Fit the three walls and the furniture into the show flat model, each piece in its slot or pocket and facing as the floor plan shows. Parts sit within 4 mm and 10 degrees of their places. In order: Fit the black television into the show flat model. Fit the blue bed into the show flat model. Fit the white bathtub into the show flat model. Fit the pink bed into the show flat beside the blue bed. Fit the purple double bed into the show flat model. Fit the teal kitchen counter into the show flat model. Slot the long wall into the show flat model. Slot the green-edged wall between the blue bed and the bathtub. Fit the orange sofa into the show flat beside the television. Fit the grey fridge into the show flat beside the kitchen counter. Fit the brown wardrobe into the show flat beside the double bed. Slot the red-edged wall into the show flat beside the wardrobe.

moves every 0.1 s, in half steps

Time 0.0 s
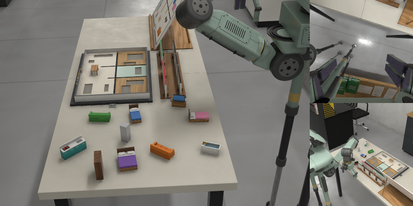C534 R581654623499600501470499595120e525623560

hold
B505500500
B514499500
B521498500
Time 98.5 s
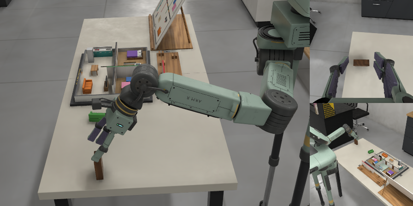C534 R453683467443582493488500599069e574661475

R500512500
R500528500
R500542500
R500550500
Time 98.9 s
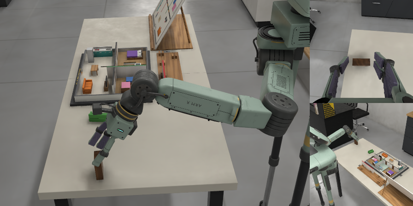C534 R453689468443582493488500599069e574664474

R498552499
R500550500
R500536500
R501524498
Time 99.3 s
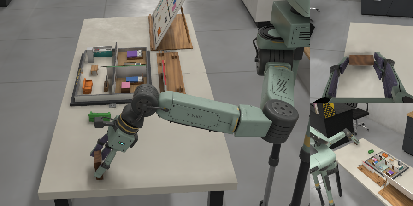C534 R453699467443582493488500599069e576669474

R500512500
R500504500
hold
R500500500498500499477
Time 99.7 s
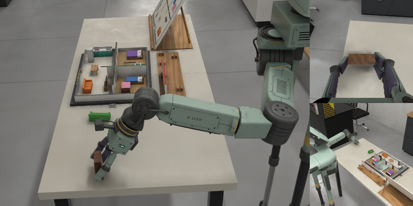C534 R453700467443582493488500599069e576670474

hold
hold
hold
hold
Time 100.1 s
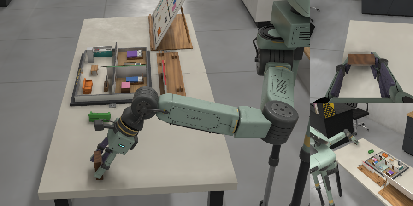C534 R453700467443582492488501599050e576670474

hold
hold
R500500500500500500495
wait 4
R502476501
R501450506
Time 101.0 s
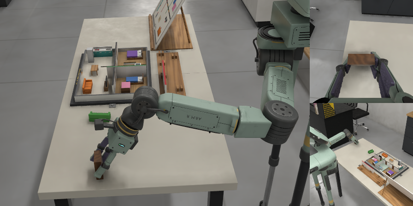C534 R453699467443582492488501599049e576669474

R501426526501508498500
R504414550501516498500
R504426577500520500500
R506444601502526501500
